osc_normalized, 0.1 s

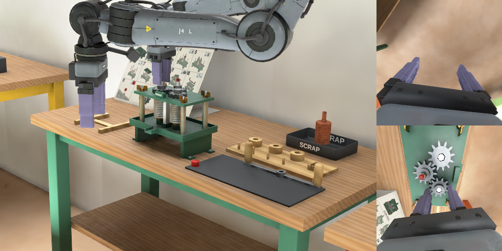R 473 -543 219, 0 0 -100, 43 90 0, 41. L 536 139 293, 0 0 -100, 0 100 0, 94. Camera 230 1414 673, 8 -95 -29, -100 -9 2

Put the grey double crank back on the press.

[0.000, 0.000, 0.000, -0.005, 0.003, 0.000, 0.37, 0.000, 0.000, 0.000, 0.000, 0.000, 0.000, -1.00]
